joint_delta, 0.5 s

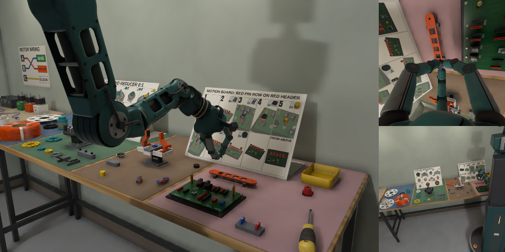R joints -21 7 96 -36 -57 -121, 540 107 108, 35 8 -93, -85 44 -28, 10, tips 0 -13 152, 11 6 152, -12 7 152. Torso joints 780. Base. Camera -70 -545 414, 59 77 -24, 79 -61 -2

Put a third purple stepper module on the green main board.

R495513504476397574490t500509496i490493495m510492494 B500500500
